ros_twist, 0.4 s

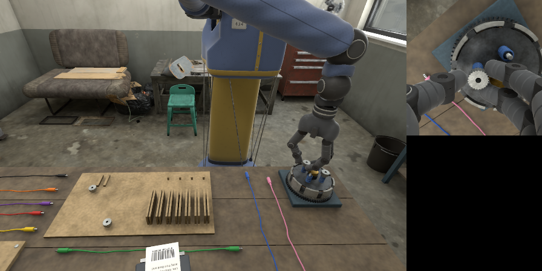R 687 148 112, 1 0 -100, 62 79 1, 17, tips 0 -20 177, 15 21 179, -15 17 178. Base. Camera 1229 -190 579, -82 -1 -57, -2 100 1

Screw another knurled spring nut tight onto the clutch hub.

twist: {linear: {x: 0.005, y: 0.001, z: 0.001}, angular: {x: 0.00, y: -0.01, z: 1.68}}
gripper: {position: 0.023}
thumb: {thumb_x: 0.000, thumb_y: 0.000, thumb_z: 0.000}
index: {index_x: 0.000, index_y: 0.003, index_z: -0.001}
middle: {middle_x: 0.000, middle_y: 0.005, middle_z: 0.000}
cmd_vel: {linear: {x: 0.000, y: 0.000}, angular: {z: 0.000}}
